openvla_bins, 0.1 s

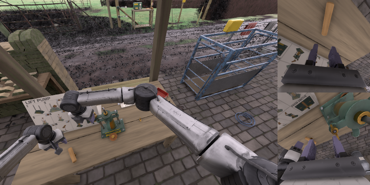R -294 155 555, 0 67 74, 100 0 0, 50. L -470 306 582, 0 67 74, -74 50 -45, 34. Base. Camera 1520, 0 -67 -74

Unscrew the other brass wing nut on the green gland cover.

130 121 134 128 128 128 137 128 128 128 128 128 128 91 128 128 128
